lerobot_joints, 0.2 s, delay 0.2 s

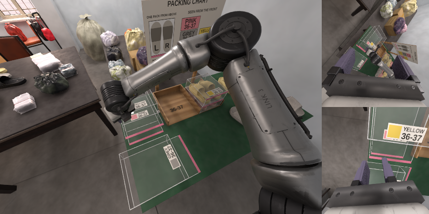R joints 119 22 -121 105 -86 61 74, 538 -71 250, 30 1 -95, 8 -100 2, 34. L joints 129 38 -76 87 104 -91 86, 505 168 654, 55 -33 -76, 30 -77 56, 94. Torso joints 261. Base. Head -36 52. Camera 221 -44 660, 50 -36 -79, -59 -81 0
{"right_j1.pos": 119.0, "right_j2.pos": 21.9, "right_j3.pos": -120.9, "right_j4.pos": 105.2, "right_j5.pos": -85.8, "right_j6.pos": 61.5, "right_j7.pos": 74.4, "right_grip.pos": 36, "left_j1.pos": 129.0, "left_j2.pos": 38.2, "left_j3.pos": -75.7, "left_j4.pos": 86.9, "left_j5.pos": 104.1, "left_j6.pos": -91.2, "left_j7.pos": 86.3, "left_grip.pos": 100, "t1.pos": 261.2, "forward.pos": 0.0, "left.pos": 0.0, "turn_left.pos": 0.0, "pan.pos": -36.0, "tilt.pos": 51.9}

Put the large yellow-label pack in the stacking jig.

{"right_j1.pos": 119.0, "right_j2.pos": 12.7, "right_j3.pos": -125.4, "right_j4.pos": 102.7, "right_j5.pos": -96.6, "right_j6.pos": 61.4, "right_j7.pos": 102.3, "right_grip.pos": 36, "left_j1.pos": 129.0, "left_j2.pos": 38.1, "left_j3.pos": -75.7, "left_j4.pos": 86.7, "left_j5.pos": 104.1, "left_j6.pos": -91.2, "left_j7.pos": 86.2, "left_grip.pos": 100, "t1.pos": 260.5, "forward.pos": 0.0, "left.pos": 0.0, "turn_left.pos": 0.0, "pan.pos": -36.0, "tilt.pos": 52.1}
